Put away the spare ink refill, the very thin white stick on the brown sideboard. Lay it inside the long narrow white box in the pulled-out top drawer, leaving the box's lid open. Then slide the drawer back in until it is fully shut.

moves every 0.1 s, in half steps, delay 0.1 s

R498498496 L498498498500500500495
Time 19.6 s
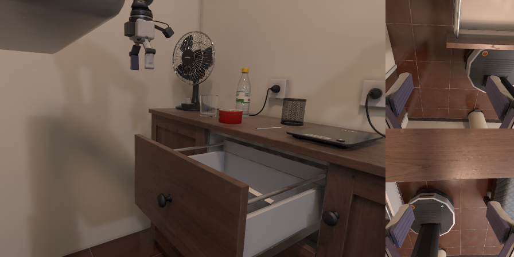C510 R622484332500600500558500418096e563396290 L461490437500600500558500418096e388409423

L508500499
L526504501502502498485
R500500498 L552508503502504496500
L578512506503506494489
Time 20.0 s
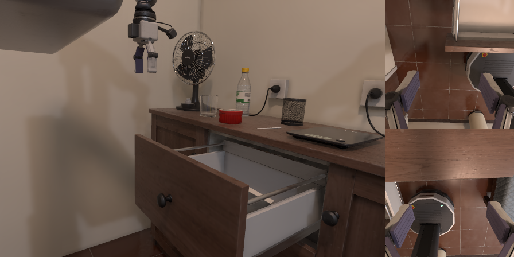C510 R622483332500600500558500418096e563396290 L467492438501600500556500417081e400398422

L591516510505506492500
L597520510505506490489
L599520513503508490500
L599520513503508490489
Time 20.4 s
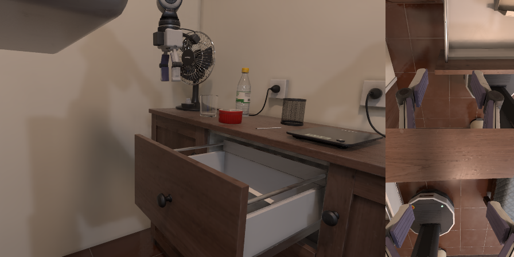C510 R622484332500600500558500418096e563396290 L488496441504600503552500415060e434386417

L599522511505506488500
L597524510505506488491
L599524511505508490500
L599524513505508490491
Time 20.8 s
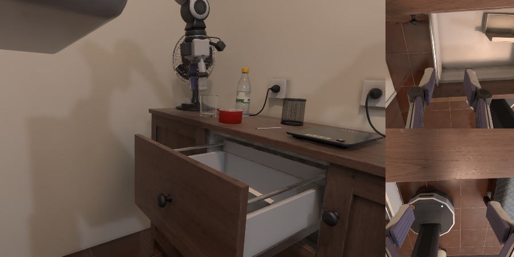C510 R622484332500600500558500418096e563396290 L509502444509599505548500412041e459389412

L599526513503506490500
L597528512503506490493
L595530510503506490500
L593532510503506490494
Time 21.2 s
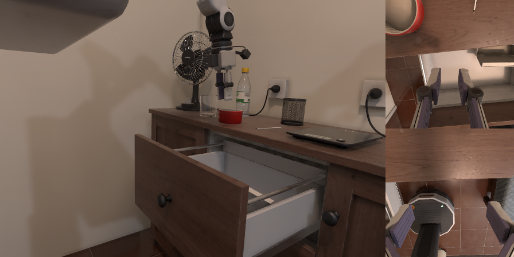C510 R622484332500600500558500418096e563396290 L531508447514599507544500410025e478399408

L595536510505506490500
L593538512505506490500
L587540511503506492500
L581540511503506492500
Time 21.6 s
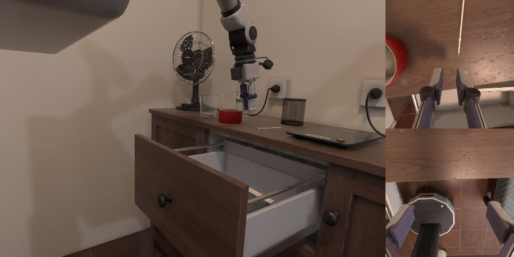C510 R622484332500600500558500418096e563396290 L551517450519598508540500408019e492415405

L566536507
L542524504503502494497
L522512500
L506502499
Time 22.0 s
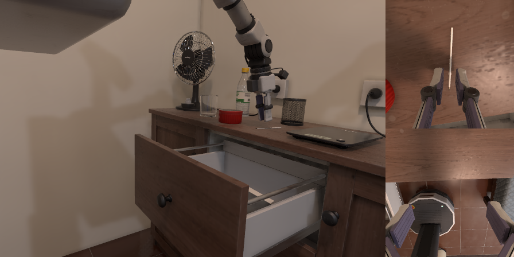C510 R622484332500600500558500418096e562396290 L562523451522597509538500408016e497427404

hold
hold
L498498500
hold
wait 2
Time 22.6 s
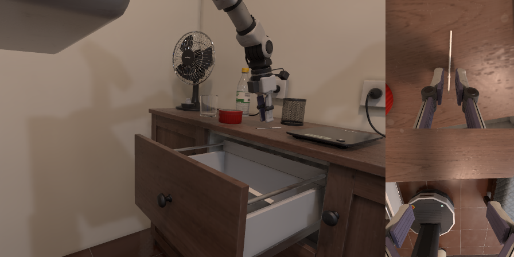C510 R622484332500600500558500418096e563396290 L562523451522597509538500408016e497428404

hold
hold
L496496498
hold
L496496498
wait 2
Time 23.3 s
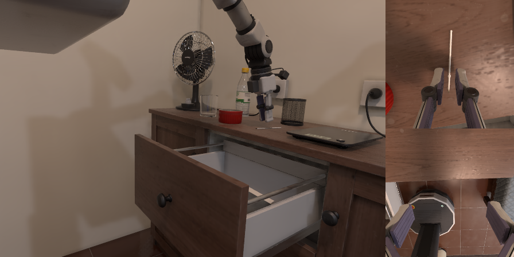C510 R622484332500600500558500418096e563396290 L561523451522597509538500408016e497427404

L508508503
L517518506
L519522506
L514520505
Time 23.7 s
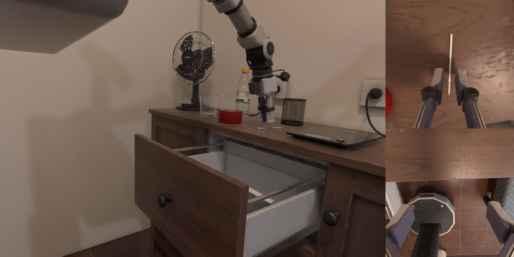C510 R622484332500600500558500418096e563396290 L564526452522597509538500408016e498434404

L506518501
L500518498
L498516498
L496518498500500500492
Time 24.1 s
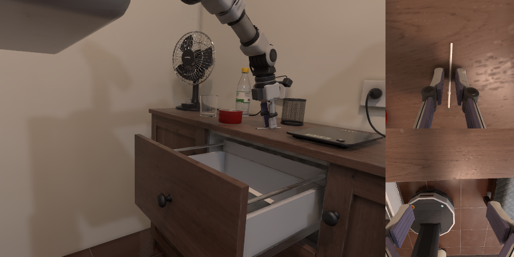C510 R622483331500600500558500418096e563396290 L566529453522597509538500408016e499439404

L496520498
hold
hold
L496520500500500500497
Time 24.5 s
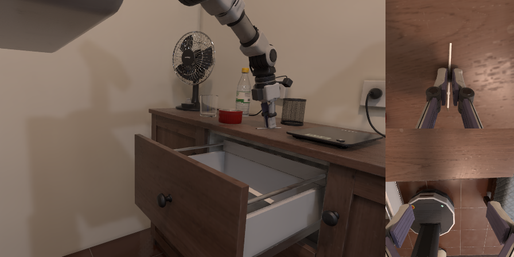C510 R622483331500600500558500418096e563396290 L566529452522597509538500408007e499440404

hold
hold
hold
hold
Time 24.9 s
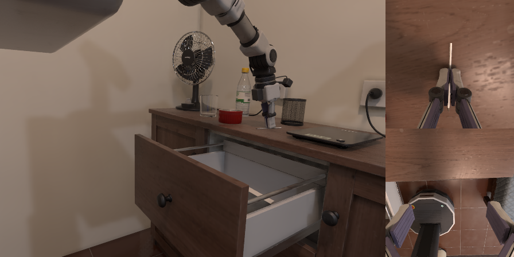C510 R622484331500600500558500418096e563396290 L566529453522597509538500408001e499440404

L496518500
hold
L496516500
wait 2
L496504500
L494492497
L491486491500498500500
L484484482502496500500
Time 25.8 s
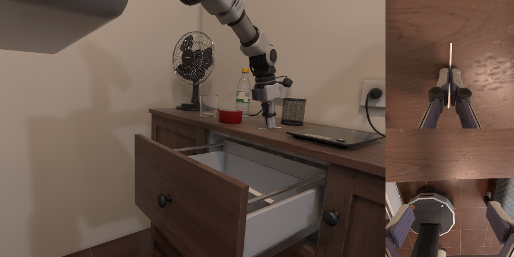C510 R622484332500600500558500418096e563396290 L566529453522597509538500408001e499436404

L473486467502494500500
L467494454500490500500
L463498450500488500500
L461500448500488500500
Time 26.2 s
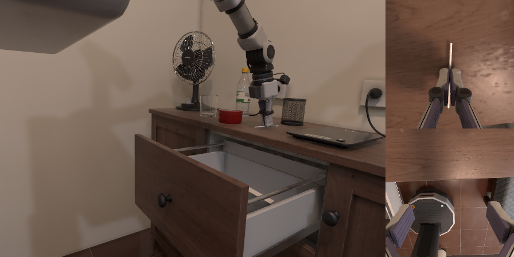C510 R622483331500600500558500418096e563396290 L560527445522597511544500410001e498424401

L461498448498488500500
L461498448498488502500
L465498454500488502500
L472500463500490502500
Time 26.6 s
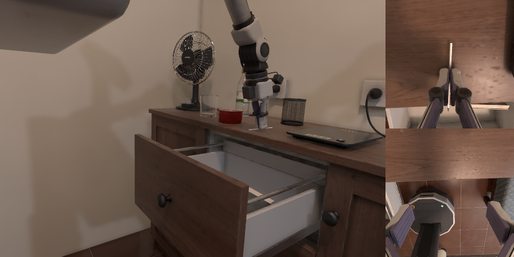C510 R622484332500600500558500418096e563396290 L552527434521597513552500415001e498414396

L482506476
L489510487498498500508
hold
hold
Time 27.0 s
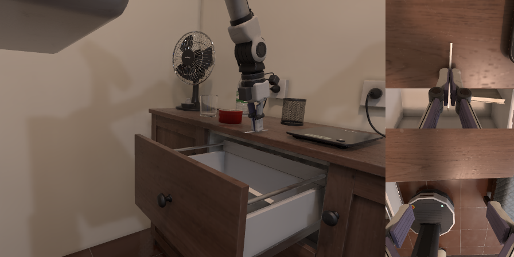C510 R622484332500600500558500418096e563396290 L549529430520597513555500417009e499413395

hold
hold
L496492498498500504500
L492486495495500508500
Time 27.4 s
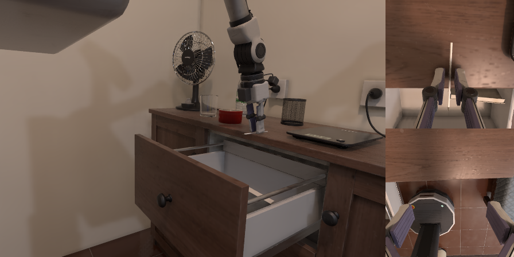C510 R622484332500600500558500418096e563396290 L549529430520597513555500417014e498413395

L487488491490500515500
L481496486486500523500
L477500486483500526500
L477502486481500528500
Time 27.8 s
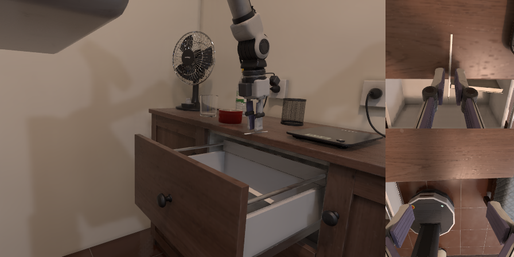C510 R622484331500600500558500418096e563396290 L546527428507600505555500417014e499414395

L475500485481500530500
L475500485481500528500
L481500486486500523500
L485506488488500519500
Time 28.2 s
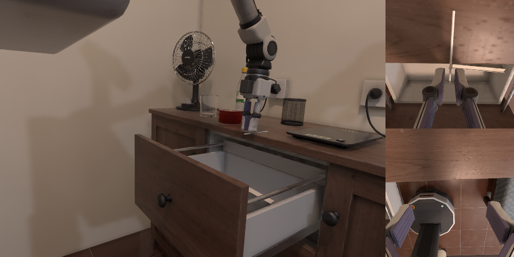C510 R622484332500600500558500418096e563396290 L541528425486599491555500417014e501421396

L491514493493500511500
L494518497
L496512498
hold
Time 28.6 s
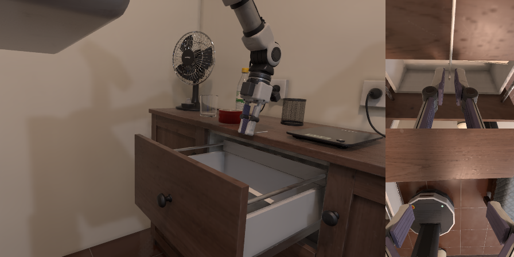C510 R622484332500600500558500418096e563396290 L540531424479597487555500417014e502425397

hold
L498498500500500500486
L498500500
hold
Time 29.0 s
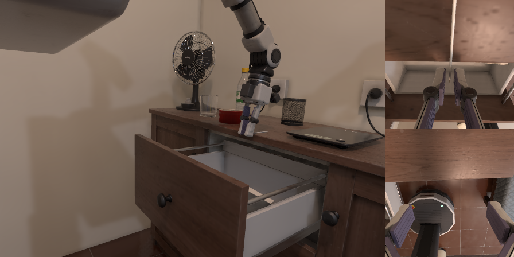C510 R622484331500600500558500418096e563396290 L540531424479597487555500417002e502426397

hold
hold
hold
L487488491
L478478484500502500500
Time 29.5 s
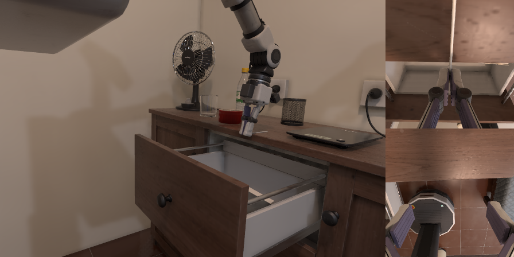C510 R622484332500600500558500418096e563396290 L539530423479597487555500417001e501424397

L474476481502512500500
L476482481502524500500
L480490482502532502500
L484494482502536502500
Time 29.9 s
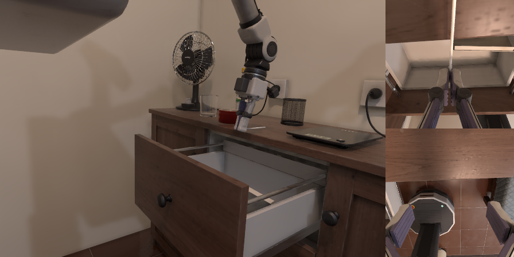C510 R622484331500600500558500418096e563396290 L534527420478597491542501409001e501416394

L484496484502538502500
L482496484502538502500
L484498484504536502500
L488500485504536502500
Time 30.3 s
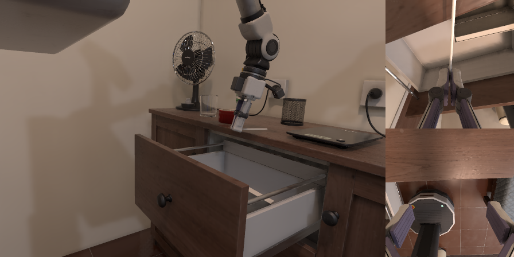C510 R622484332500600500558500418096e563396290 L531526416475597500514504401001e502412389

L492508485502538502500
L495516487502538502500
L501526488504538500500
L507532487504538500500
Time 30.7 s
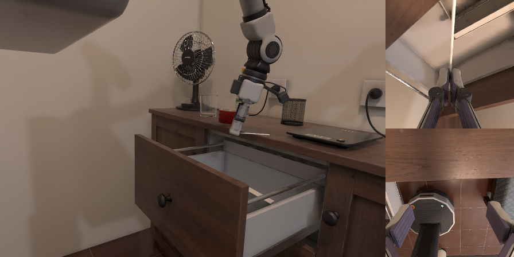C510 R622484332500600500558500418096e563396290 L531530414475596509486505401001e505413384

L511538487502538500500
L515542490502536500500
L517546490504536500500
L517544488504538500500
